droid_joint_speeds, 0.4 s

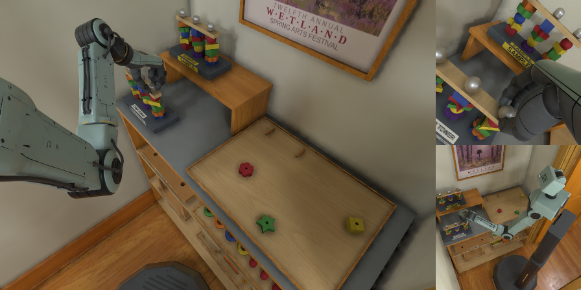R joints -30 16 107 -28 -95 39, 603 207 174, 2 -1 -100, 95 -31 3, 18, tips 16 38 149, 32 74 150, 8 76 150, -13 52 67. Torso joints 833. Base. Camera 55 -283 678, 59 25 -76, 39 -92 0

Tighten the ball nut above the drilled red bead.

[0.40, -0.11, 0.16, 1.04, 0.33, -1.44, 0.80, 0.002, -0.014, -0.001, -0.001, 0.011, -0.001, 0.001, 0.013, -0.002, 0.000, 0.000, 0.000, 0.000, 0.000, 0.000, 0.000]
